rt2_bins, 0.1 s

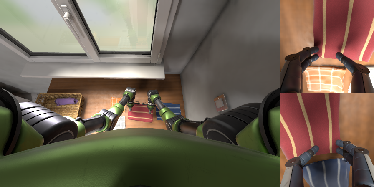R 334 -97 35, 4 -1 -100, 99 -13 4, 44, tips 0 -31 146, 12 30 147, -12 30 147. L 355 86 35, 4 0 -100, -99 13 -4, 43, tips 0 31 145, 12 -30 146, -12 -30 147. Base. Head 0 69. Camera 89 0 1071, 36 0 -93, 0 -100 0

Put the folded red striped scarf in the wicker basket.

0 128 128 125 128 128 128 167 128 128 128 128 128 128 128 128 128 128 128 126 128 130 128 167 128 128 128 128 128 128 128 128 128 128 128 128 128 128
